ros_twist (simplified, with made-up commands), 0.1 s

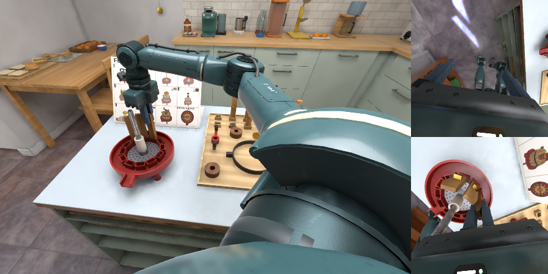R 556 -317 160, 0 0 -100, 32 -95 0, 11. L 413 225 341, 0 0 -100, 0 -100 0, 110. Base. Head -50 41. Camera 84 -64 511, 49 -58 -66, -76 -65 0

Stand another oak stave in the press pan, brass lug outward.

right_twist: {linear: {x: 0.000, y: 0.000, z: 0.000}, angular: {x: 0.00, y: 0.00, z: 0.00}}
right_gripper: {position: 0.006}
left_twist: {linear: {x: 0.000, y: 0.000, z: 0.000}, angular: {x: 0.00, y: 0.00, z: 0.00}}
left_gripper: {position: 0.110}
cmd_vel: {linear: {x: 0.000, y: 0.000}, angular: {z: 0.00}}
head: {pan: 0.00, tilt: 0.00}
